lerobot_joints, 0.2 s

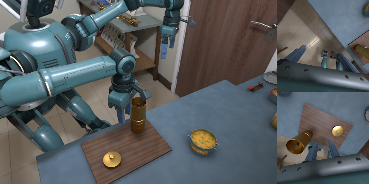R joints 113 30 -102 90 -70 89 -122, 486 -123 931, 1 0 -100, -1 -100 0, 36. L joints 126 41 -112 79 115 -98 34, 508 268 1005, 0 0 -100, 0 -100 0, 110. Torso joints 252. Base. Camera 710 -527 1397, -31 72 -62, 91 41 2
{"right_j1.pos": 113.2, "right_j2.pos": 29.9, "right_j3.pos": -102.4, "right_j4.pos": 89.7, "right_j5.pos": -70.4, "right_j6.pos": 89.4, "right_j7.pos": -122.1, "right_grip.pos": 33, "left_j1.pos": 125.5, "left_j2.pos": 41.4, "left_j3.pos": -111.7, "left_j4.pos": 79.0, "left_j5.pos": 115.0, "left_j6.pos": -97.9, "left_j7.pos": 34.4, "left_grip.pos": 100, "t1.pos": 252.2, "forward.pos": 0.0, "left.pos": 0.0, "turn_left.pos": 0.0}

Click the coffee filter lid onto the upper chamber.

{"right_j1.pos": 110.4, "right_j2.pos": 36.4, "right_j3.pos": -104.4, "right_j4.pos": 94.6, "right_j5.pos": -74.2, "right_j6.pos": 86.7, "right_j7.pos": -124.0, "right_grip.pos": 33, "left_j1.pos": 125.5, "left_j2.pos": 41.4, "left_j3.pos": -111.7, "left_j4.pos": 79.1, "left_j5.pos": 115.0, "left_j6.pos": -97.9, "left_j7.pos": 34.4, "left_grip.pos": 100, "t1.pos": 252.2, "forward.pos": -0.1, "left.pos": 0.0, "turn_left.pos": 0.0}
